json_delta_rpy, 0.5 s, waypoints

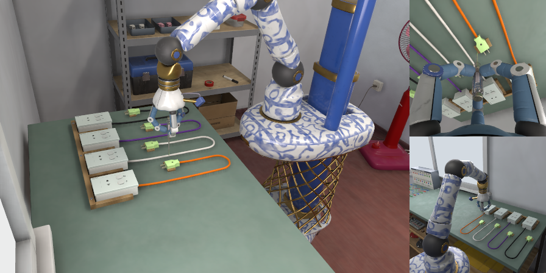R 545 108 116, 2 1 -100, 88 47 2, 8, tips 0 -13 132, 11 5 132, -10 5 132. Base. Camera 831 964 686, -36 -76 -54, -92 40 5

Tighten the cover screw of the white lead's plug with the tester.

{"arm": {"position": {"x": 14.4, "y": -49.3, "z": 1.8}, "rotation": {"roll": 0.2, "pitch": 0.2, "yaw": 65.7}, "grip": 0.00, "thumb": {"thumb_x": 0.0, "thumb_y": 16.0, "thumb_z": -13.2}, "index": {"index_x": -20.0, "index_y": -13.0, "index_z": -20.0}, "middle": {"middle_x": 19.6, "middle_y": -9.2, "middle_z": -18.1}}, "base": {"forward": -0.1, "left": -0.2, "turn_left": 0.0}}
